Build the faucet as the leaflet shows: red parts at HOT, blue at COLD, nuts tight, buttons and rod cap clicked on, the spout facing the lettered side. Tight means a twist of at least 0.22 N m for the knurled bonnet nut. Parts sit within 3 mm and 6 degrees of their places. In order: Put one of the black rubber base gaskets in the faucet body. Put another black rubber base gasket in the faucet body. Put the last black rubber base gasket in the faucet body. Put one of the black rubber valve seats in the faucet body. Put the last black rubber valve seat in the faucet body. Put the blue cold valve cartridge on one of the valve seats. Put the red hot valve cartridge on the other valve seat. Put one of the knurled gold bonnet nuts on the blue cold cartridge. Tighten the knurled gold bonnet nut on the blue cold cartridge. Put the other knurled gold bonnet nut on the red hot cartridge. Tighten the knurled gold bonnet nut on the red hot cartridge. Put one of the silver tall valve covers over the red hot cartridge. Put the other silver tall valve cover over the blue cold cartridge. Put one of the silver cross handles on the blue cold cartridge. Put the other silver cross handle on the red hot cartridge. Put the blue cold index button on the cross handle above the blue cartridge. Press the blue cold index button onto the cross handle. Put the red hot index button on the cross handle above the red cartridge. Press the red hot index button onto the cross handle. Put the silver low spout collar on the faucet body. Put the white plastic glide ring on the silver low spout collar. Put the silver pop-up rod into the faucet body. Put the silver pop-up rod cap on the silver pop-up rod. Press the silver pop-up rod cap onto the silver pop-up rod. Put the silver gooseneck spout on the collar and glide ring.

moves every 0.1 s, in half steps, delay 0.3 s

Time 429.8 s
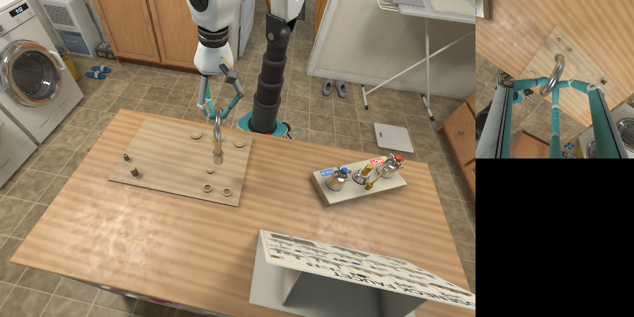C555 R494614367499600500400499502011t500478699i504505696m495505696e443556442

R649484502500488500500
R650484500500490500500
R650484500500490500500
R649482502498490499500
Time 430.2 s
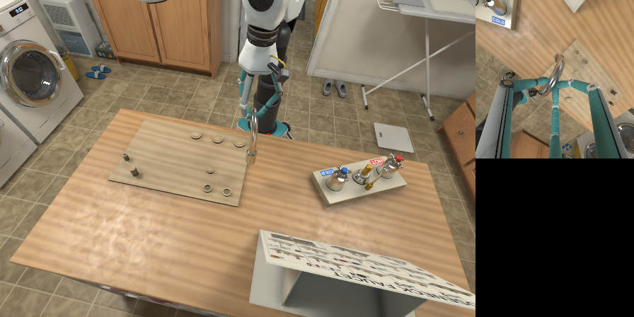C555 R518612367499600501400499496011t500478699i504505696m495505696e452556428

R649482502499490497500
R649482502499490497500
R649482502499488497500
R649482502500488500500
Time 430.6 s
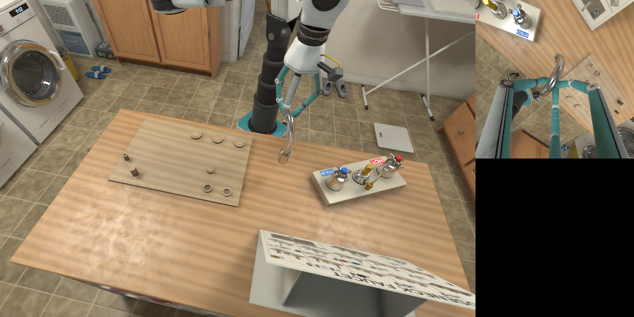C555 R542610366498600501401498490011t500478699i504505696m495505696e467556413

R649482502500488500500e624496440
R649482504500490500500e627492448
R649482504498490499500t500542481i490472490m508473491e630492458
R647484503498490499500e631494465
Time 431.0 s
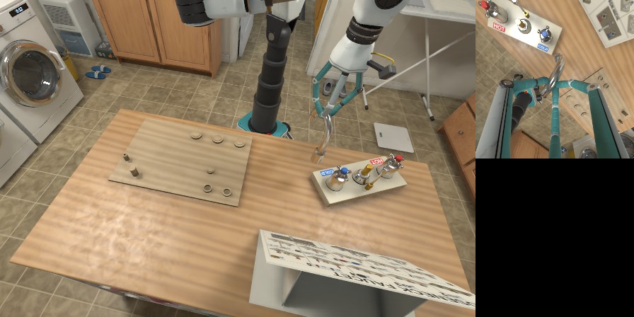C555 R566608365499600501401499484011t500478699i504505696m495505696e485556400

R643488501498490499500e632494474
R634494502498490499500e623494481
R599512504
R561530504
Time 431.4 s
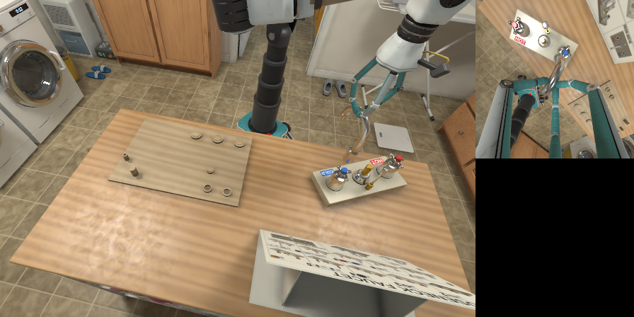C555 R590606365498600501402498478011t500479699i504505697m495505697e507555393

R525530503499498497500
R506520502
hold
R500500504
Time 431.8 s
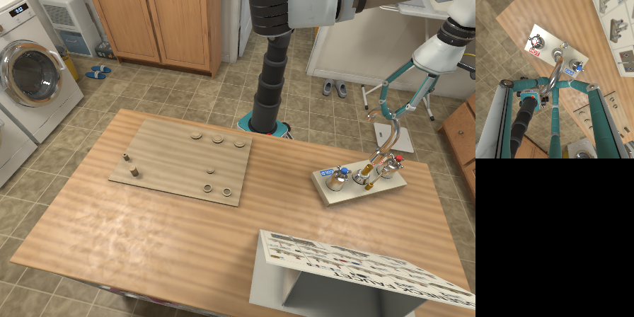C555 R608608365498600501403498474011t500479699i504505697m494505697e523554390

R500498504
hold
hold
hold
